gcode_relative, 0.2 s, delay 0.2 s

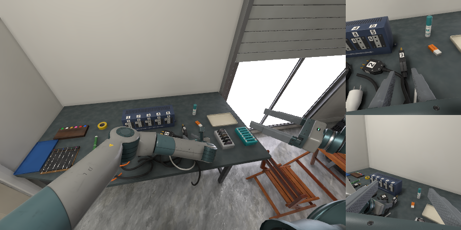R 418 -449 351, 87 46 -18, 45 -89 -9, 128. L 615 -239 65, 82 0 -57, 0 -100 0, 42. Camera 135 -24 697, 73 -18 -66, -24 -97 0

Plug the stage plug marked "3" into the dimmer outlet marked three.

T2 G91 G1 X18.8 Y0.0 Z-12.0
